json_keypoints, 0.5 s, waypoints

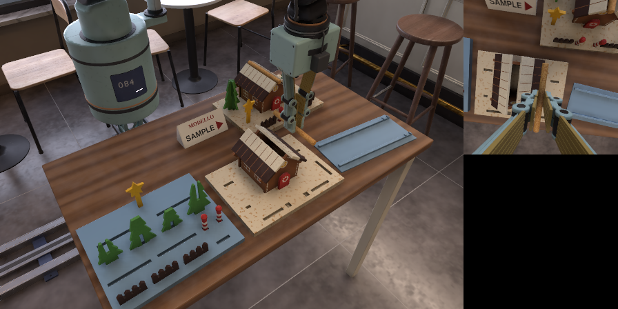R 809 189 165, 0 2 -100, 1 100 2, 13. Base. Camera 1289 -323 723, -59 40 -70, 57 82 -1
{"arm": {"points": [808.6, 187.1, 285.3, 809.0, 172.5, 165.1, 809.2, 205.7, 165.6]}, "base": [0.0, 0.0, 0.000]}

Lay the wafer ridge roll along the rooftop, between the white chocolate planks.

{"arm": {"points": [798.6, 123.5, 281.4, 798.0, 107.3, 161.3, 798.2, 140.3, 161.4]}, "base": [0.0, -0.2, 0.000]}
